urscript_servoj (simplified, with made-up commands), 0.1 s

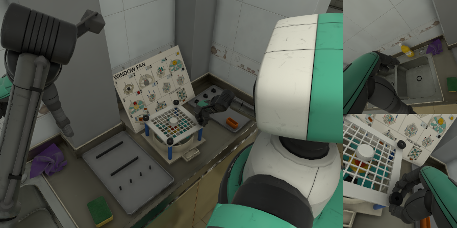R joints -27 24 20 123 9 -69 36, 336 -423 910, 1 1 -100, 80 -60 0, 20, tips 17 27 125, 25 63 126, 6 61 125, -10 43 56, -22 42 51. L joints 95 44 -46 110 73 -115 53, 424 174 1387, 0 0 -100, -100 0 0, 96, tips 15 12 123, 21 -106 124, 4 -106 125, -13 -107 122, -28 -104 102. Torso joints 393. Base. Camera 59 356 1719, 35 -64 -69, -87 -49 1
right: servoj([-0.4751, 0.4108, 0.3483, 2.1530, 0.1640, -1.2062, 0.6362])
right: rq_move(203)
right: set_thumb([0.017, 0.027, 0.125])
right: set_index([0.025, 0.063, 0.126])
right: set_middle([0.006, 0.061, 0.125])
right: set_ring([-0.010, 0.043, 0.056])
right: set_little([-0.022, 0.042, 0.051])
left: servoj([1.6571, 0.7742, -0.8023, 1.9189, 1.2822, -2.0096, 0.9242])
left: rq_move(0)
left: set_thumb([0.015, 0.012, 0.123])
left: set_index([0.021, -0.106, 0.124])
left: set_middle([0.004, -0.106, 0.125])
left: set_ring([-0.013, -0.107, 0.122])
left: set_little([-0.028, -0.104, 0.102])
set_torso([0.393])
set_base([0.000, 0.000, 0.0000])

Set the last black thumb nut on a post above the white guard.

right: servoj([-0.3062, 0.2404, 0.2705, 2.1245, -0.2189, -1.4733, 0.9619])
right: rq_move(242)
right: set_thumb([0.015, 0.042, 0.120])
right: set_index([0.023, 0.052, 0.122])
right: set_middle([0.006, 0.057, 0.123])
left: servoj([1.6591, 0.7704, -0.8035, 1.9205, 1.2821, -2.0118, 0.9286])
set_base([0.000, 0.000, 0.0001])
